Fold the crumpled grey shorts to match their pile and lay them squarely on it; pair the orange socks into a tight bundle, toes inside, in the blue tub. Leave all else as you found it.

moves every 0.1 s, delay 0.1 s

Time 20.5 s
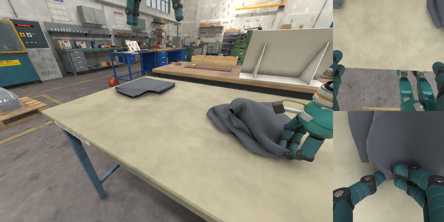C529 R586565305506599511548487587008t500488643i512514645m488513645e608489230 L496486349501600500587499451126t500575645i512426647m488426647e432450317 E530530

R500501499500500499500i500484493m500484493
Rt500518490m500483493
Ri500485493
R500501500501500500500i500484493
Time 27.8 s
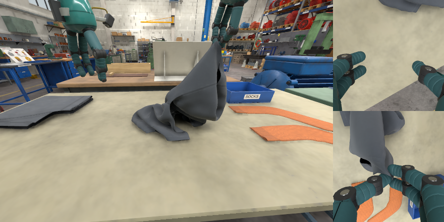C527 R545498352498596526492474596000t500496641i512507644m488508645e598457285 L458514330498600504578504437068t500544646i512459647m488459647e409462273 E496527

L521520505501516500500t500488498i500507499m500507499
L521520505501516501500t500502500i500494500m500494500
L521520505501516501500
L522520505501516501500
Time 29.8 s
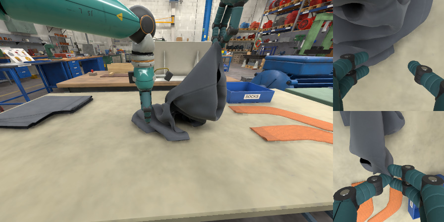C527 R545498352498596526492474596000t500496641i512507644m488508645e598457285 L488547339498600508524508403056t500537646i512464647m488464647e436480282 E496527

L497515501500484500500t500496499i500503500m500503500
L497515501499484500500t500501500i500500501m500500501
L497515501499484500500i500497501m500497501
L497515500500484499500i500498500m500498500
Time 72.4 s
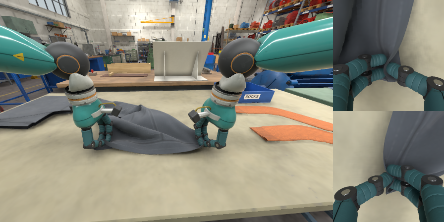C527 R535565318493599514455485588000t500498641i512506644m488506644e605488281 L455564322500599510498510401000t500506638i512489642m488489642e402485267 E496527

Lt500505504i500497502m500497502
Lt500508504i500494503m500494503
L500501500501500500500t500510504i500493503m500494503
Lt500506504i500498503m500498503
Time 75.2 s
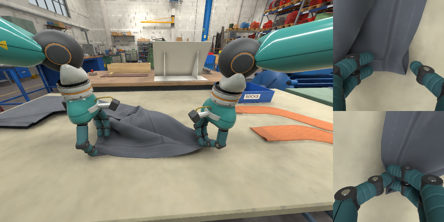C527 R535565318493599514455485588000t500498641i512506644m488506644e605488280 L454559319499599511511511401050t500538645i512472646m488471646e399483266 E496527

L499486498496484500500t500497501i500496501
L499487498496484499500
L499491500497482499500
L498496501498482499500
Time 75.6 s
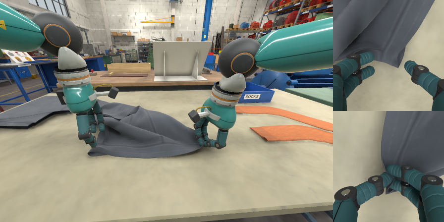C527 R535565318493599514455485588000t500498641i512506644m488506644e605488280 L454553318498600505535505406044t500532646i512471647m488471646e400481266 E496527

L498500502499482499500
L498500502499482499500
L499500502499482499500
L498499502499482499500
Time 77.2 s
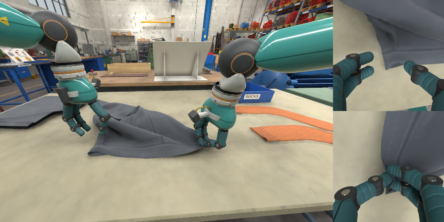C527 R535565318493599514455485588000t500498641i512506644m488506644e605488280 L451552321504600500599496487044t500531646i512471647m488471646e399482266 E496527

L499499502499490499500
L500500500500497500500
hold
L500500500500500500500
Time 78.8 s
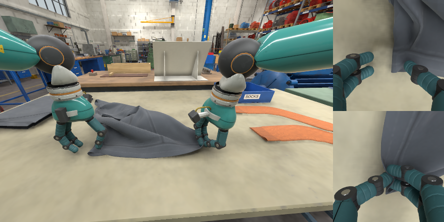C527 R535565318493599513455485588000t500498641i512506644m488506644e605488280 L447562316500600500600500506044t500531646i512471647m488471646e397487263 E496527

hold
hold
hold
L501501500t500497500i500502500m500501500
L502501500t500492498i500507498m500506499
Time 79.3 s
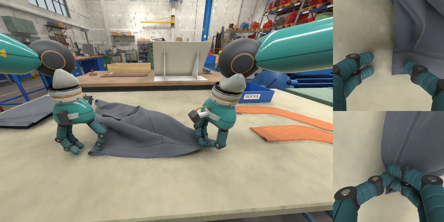C527 R535565318493599514455485588000t500498641i512506644m488506644e605488281 L447564316500600500600500506043t500531646i512471647m488471646e397488263 E496527

L503501500t500498500i500502500m500501500
L503501501t500489497i500509498m500508498
L503501501t500499501i500502501m500502501
L503501500t500496500i500504500m500504500
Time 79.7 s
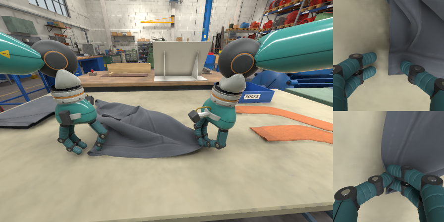C527 R535565318493599513455485588000t500498641i512506644m488506644e605488281 L448564316500600500600500507030t500524644i512477646m488476645e398488263 E496527

L503501500t500488497i500510498m500510498
L503501500t500497501i500504500m500504500
L503501500t500498502i500503501m500503501
L502500500t500500501i500501501m500500501
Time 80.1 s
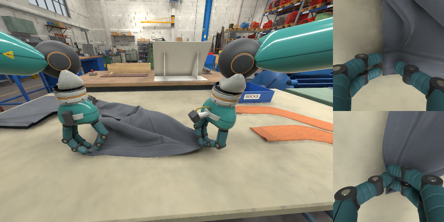C527 R535565318493599513455485588000t500498641i512506644m488506644e605488281 L450564316500600500600500506017t500517644i512483645m488482645e399488264 E496527

L503501500t500489496i500510497m500510497
L503502500t500497501i500505500m500504500
L503502500m500503501
L503501500t500501503i500502502m500501502
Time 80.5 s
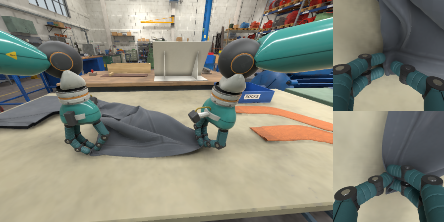C527 R535565318493599513455485588000t500498641i512506644m488506644e605488281 L451564316500600500600500507008t500511643i512487646m488486645e399489264 E496527

L504502500t500500502m500503501
Lt500498501i500505500m500505500
L503503500t500497501i500507499m500506500
L503503500t500497501i500507499m500506500
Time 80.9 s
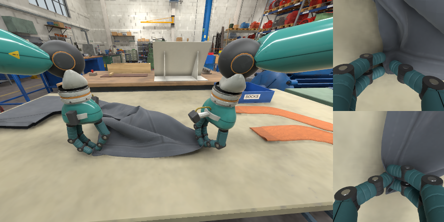C527 R535565318493599513455485588000t500498641i512506644m488506644e605488281 L452564317500600500600500507004t500509645i512488647m488488647e400489265 E496527

L503503500t500497501i500507499m500506500
Lt500496500i500502499m500507499
Lt500501500m500508499
Lt500501500m500509499
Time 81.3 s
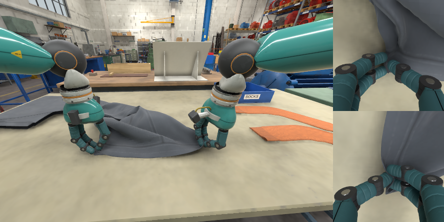C527 R535565318493599513455485588000t500498641i512506644m488506644e605488281 L453564317500600500600500507000t500507646i512490648m488491648e401489266 E496527

Lt500490495i500511496m500510495
Lt500479489i500519492m500518490
Lt500469480i500526486m500525484
hold
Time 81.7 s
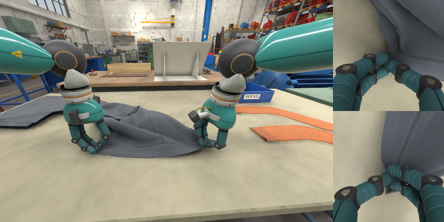C527 R535565318493599513455485588000t500498641i512506644m488506644e605488281 L453564317500600500600500507000t500506645i512493647m488494647e401489266 E496527

hold
Lt500473482m500524486
hold
L500502500
L500501500
hold
L500500499
L500499499
L500499500
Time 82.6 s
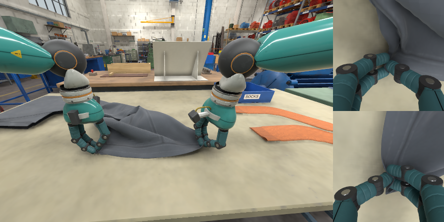C527 R535565318493599514455485588000t500498641i512506644m488506644e605488281 L453564317500600500600500507000t500505644i512493646m488495647e401489265 E496527

hold
hold
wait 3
R500497500 L500497500
R500494500 L500493500
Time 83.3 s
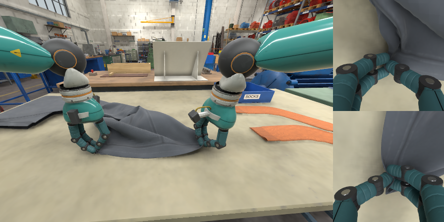C527 R535564318493599514455485588000t500498641i512506644m488506644e605488281 L453563317500600500600500507000t500505644i512493646m488495647e401488265 E496527

R499491500 L500490500
R499492499 L500491500
R499492500e501492501 L500491500
R499492500 L500491500
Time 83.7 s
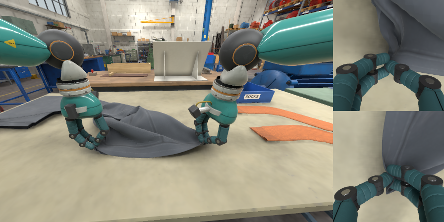C527 R534561318493599513456485588000t500498641i512506644m488506644e605487281 L453559317500600500600500507000t500505644i512493646m488495647e400487265 E496527

R499491500 L500490500
R500493499 L500492500
R500495500 L500495500
hold
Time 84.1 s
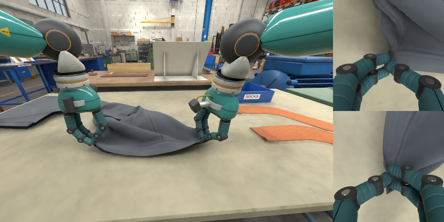C527 R534558318493599514456485588000t500498641i512506644m488506644e605484281 L453556317500600500600500506000t500505644i512493646m488495647e399485265 E496527

hold
hold
R500490503500501500500 L499490501501500500500
R500480506501502499500 L499480501503500500500
R500475507501503499500 L499475502504500500500
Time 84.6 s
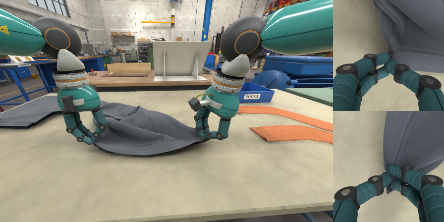C527 R534556319493599513456485589000t500498641i512506644m488506644e605483281 L453554317500600500600500507000t500505644i512493646m488495647e399484265 E496527

R500477506500504499500 L500477502504499500500
R500477507500504499500 L500476502503499500500
R500477507500503499500 L499476502503500501500e496484499
R500476507500503499500 L499476502504500501500
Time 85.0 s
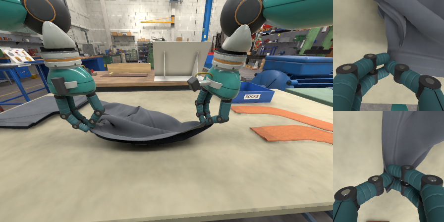C527 R534546322495599515460485591000t500498641i512506644m488506644e604478282 L452544318500600506600499508000t500505644i512493646m488495647e397478264 E496527

R500477506500503499500 L499477501504499500500
R499476507500503499500 L499476501503499500500
R499476507500503499500 L499475503503500500500
R499474508502502499500 L499474506504500501500
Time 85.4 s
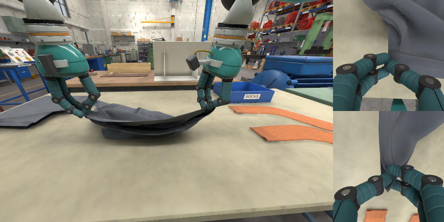C527 R534535325497599515464485592000t500498641i512506644m488506644e603473284 L452533319499599512600500508000t500505644i512493646m488495647e395472263 E496527

R499472509504501500500e498483501 L498473508504500501500
R499471509504501500500 L499471509504500500500
R499471509504500500500 L498471510504500500500
R498471509504500500500 L498471510504500500500
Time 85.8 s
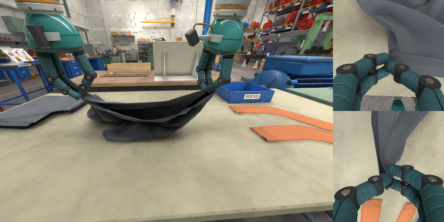C527 R534524329498598519466481592000t500498641i512506644m488506644e602466284 L451521322499598517600500508000t500504644i512493646m488495647e395467263 E496527

R498472510504500500500 L498471510504500501500
R498470510504500501500 L498471510504500501500
R499471509504500501500 L499471510504500500500
R499471509504500500500 L499471509504500500500
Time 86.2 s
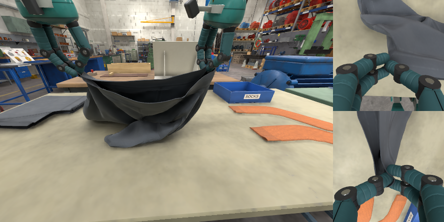C527 R533511333497597525466476591000t500498641i512506644m488506644e600461284 L450509326498597523600500508000t500504644i512493646m488495647e396461263 E496527

R498471509504500500500 L498471509505500501500
R498471509504500500500 L497471510505500501500
R498472509504500500500 L498472510504500500500
R498471509505500500500e495484499 L499471510504500500500
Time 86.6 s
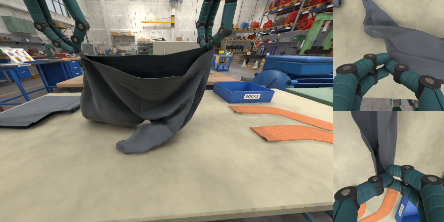C527 R532499338497595531467470589000t500498641i512506644m488506644e599456284 L450497330498596529600500508000t500504644i512493646m488495647e397456264 E496527

R499471509505500500500e495484498 L499471510504500501500
R499471509504500500500e494486499 L498471510504500501500
R498471509504500501500e494487499 L498471509505500500500
R498471507505500501500 L499472506506500500500
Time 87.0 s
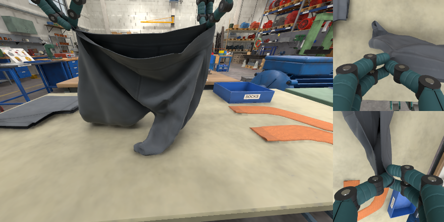C527 R531486342497593537467464587000t500498641i512506644m488506644e596449284 L449484335497594535600500508000t500504644i512493646m488495647e399451264 E496527

R499469504507500500500 L500469504507500501500
R501469502507500500500 L500469502507500501500
R501471501507500500500 L500470502507500500500
R500470502507500501500 L500470502507500500500
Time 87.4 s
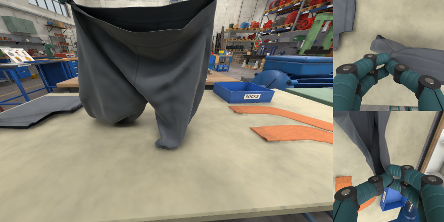C527 R531473344496589545467457584000t500498641i512506644m488506644e595444283 L449471337497590543600500508000t500504644i512493646m488495647e400446263 E496527

R500470502507500501500 L499470503506500501500
R500470502507500500500 L499469503507500501500
R500470502507500500500 L500470502507500501500
R500469502507500501500 L500470502507500501500
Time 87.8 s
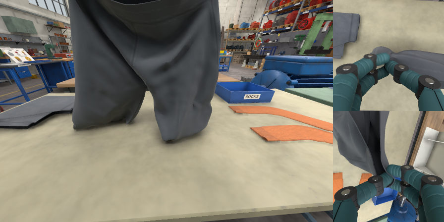C527 R531460346495584553467448579000t500498641i512506644m488505644e594439281 L448458338496585552600500508000t500504644i512493646m488495647e401441262 E496527

R500470502507500501500e499486494 L500470502507500500500
R500470502507500500500 L500470502507500500500
R500470502507500500500 L500469502507500501500
R500470502506500501500 L500470502507500501500
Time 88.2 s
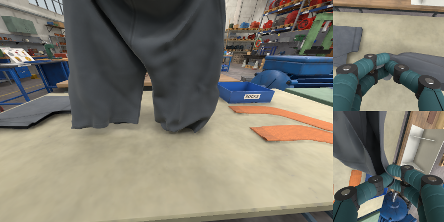C527 R531447347495578562468440573000t500498641i512506644m488505644e593434279 L448445339496580560600499508000t500504644i512494646m488495647e403436261 E496527

R500470502507500501500 L500470503507500500500
R500470502507500500500 L500470503507500500500i500517491
R500472501507500500500 L500472502506500501500t500477484
R500483501 L500482501504500501500
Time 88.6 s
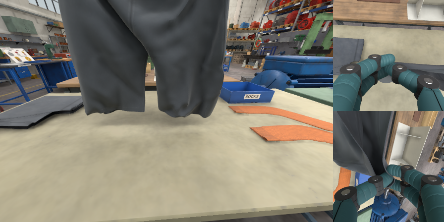C527 R531434348494572569468433567000t500498641i512505644m488505644e592429277 L448432341495573568600499508000t500501642i512501643m488495647e405432260 E496527

R500493500 Li500515491
Rm500482491
L500500500
hold
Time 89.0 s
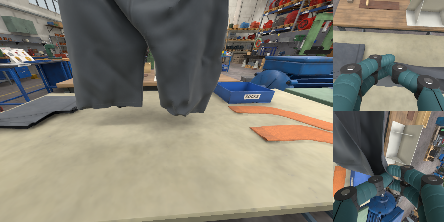C527 R530430348494570571468431565000t500498641i512505644m488505644e591428277 L448428341494571570600500508000t500501642i512501643m488495647e406430260 E496527

Ri500482491
hold
Rt500520487
Rm500482490
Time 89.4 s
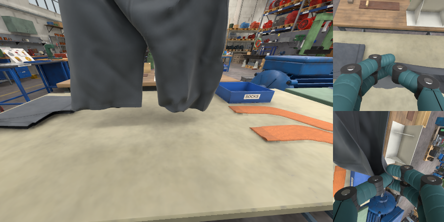C527 R530430348494570572468431565000t500497641i512505644m488505644e591428277 L448427341494571570600500508000t500501642i512501643m488495647e406430260 E496527

hold
hold
hold
hold
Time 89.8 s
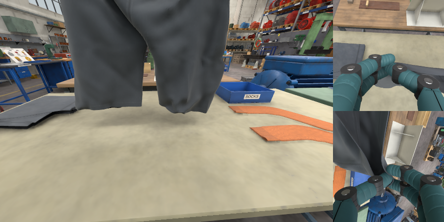C527 R530430348494570572468431565000t500497641i512505644m488505644e591428277 L448428341494571570600500508000t500501642i512501643m488495647e406430260 E496527

hold
hold
hold
hold
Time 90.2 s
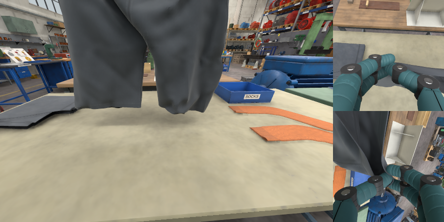C527 R530430348494570571468431565000t500497641i512505644m488505644e591428277 L448428341494571570600500508000t500501642i512501643m488495647e406430260 E496527

hold
hold
hold
hold
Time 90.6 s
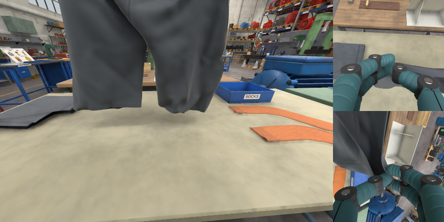C527 R530430348494570572468431565000t500497641i512505644m488505644e591428277 L448428341494571570600500508000t500501642i512501643m488495647e406430260 E496527

hold
hold
hold
hold
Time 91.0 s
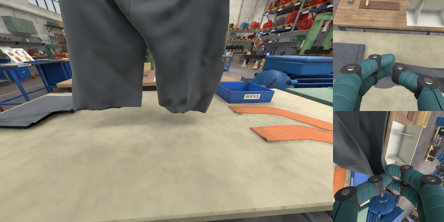C527 R530430348494570572468431565000t500497641i512505644m488505644e591428277 L448428341494571570600500508000t500501642i512501643m488495647e406430260 E496527

hold
hold
hold
hold
